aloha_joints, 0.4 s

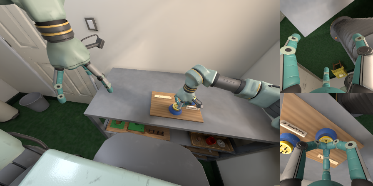R joints 85 36 -91 105 -128 106 118, 482 -154 938, 0 1 -100, -14 99 1, 0, tips 0 -7 133, 7 4 133, -7 4 132. L joints -17 131 49 130 -75 99 -60, 295 245 1206, 0 0 -100, 0 -100 0, 142, tips 0 82 147, 71 -41 147, -71 -41 147. Torso joints 394. Base. Camera 103 18 1428, 66 15 -74, 22 -98 0
[-0.302, 2.287, 0.861, 2.264, -1.309, 1.730, -1.040, 1.00, 0.000, 0.082, 0.147, 0.071, -0.041, 0.147, -0.071, -0.041, 0.147, 1.484, 0.623, -1.583, 1.836, -2.239, 1.842, 2.068, 0.00, 0.000, -0.007, 0.133, 0.007, 0.004, 0.133, -0.007, 0.004, 0.132, 0.394, 0.000, 0.000, 0.000]

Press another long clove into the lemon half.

[-0.302, 2.286, 0.861, 2.264, -1.309, 1.730, -1.041, 1.00, 0.000, 0.082, 0.147, 0.071, -0.041, 0.147, -0.071, -0.041, 0.147, 1.448, 0.643, -1.569, 1.848, -2.254, 1.798, 2.081, 0.00, 0.000, -0.002, 0.130, 0.001, -0.001, 0.129, -0.001, 0.001, 0.128, 0.394, 0.000, 0.000, 0.000]
